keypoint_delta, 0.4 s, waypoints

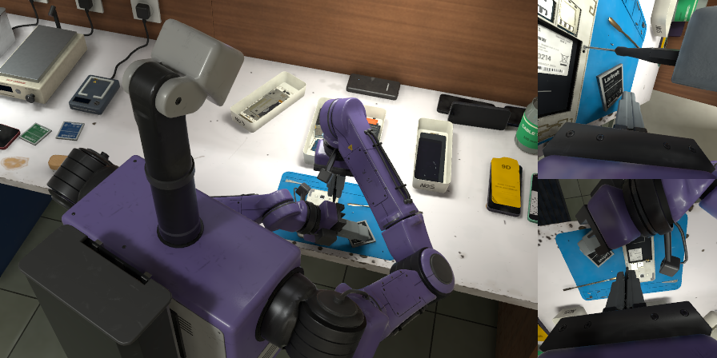R 143 1070 916, 0 100 0, -97 0 22, 7. L 200 1132 844, 88 47 7, 47 -88 -5, 0. Base. Camera 1165, 0 75 66, 100 0 0

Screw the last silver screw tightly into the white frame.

R498496500493500512507500488 L500500500 B500500500
